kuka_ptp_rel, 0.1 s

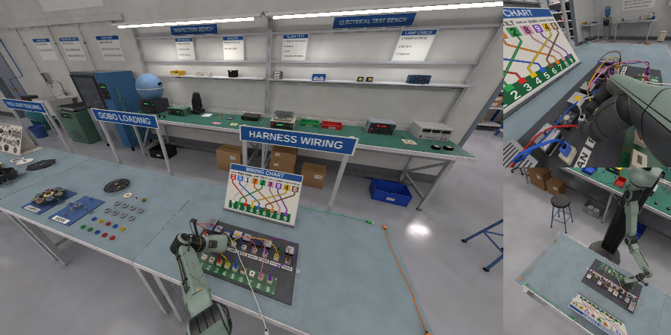R joints -54 31 58 -52 -89 143, 606 397 851, 60 17 -78, 27 -96 0, 2, tips 20 40 149, 21 69 151, 8 54 75, -13 52 67. Torso joints 673. Base. Head 22 32. Camera 112 33 1675, 78 32 -53, 38 -93 0

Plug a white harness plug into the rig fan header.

PTP_REL {A1 0.02, A2 0.12, A3 -0.50, A4 0.00, A5 0.25, A6 0.28}
GRIP(0.0)
SET_thumb({thumb_x 0.0, thumb_y 1.5, thumb_z -0.5})
